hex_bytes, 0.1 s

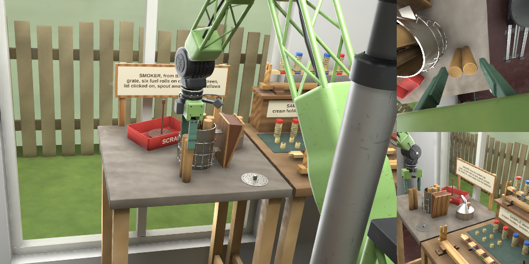R 16 553 1242, 0 100 0, 27 0 -96, 71. Base. Camera 681, 3 39 92, 100 -9 0

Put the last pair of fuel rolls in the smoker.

8048028038008008007DC800800800
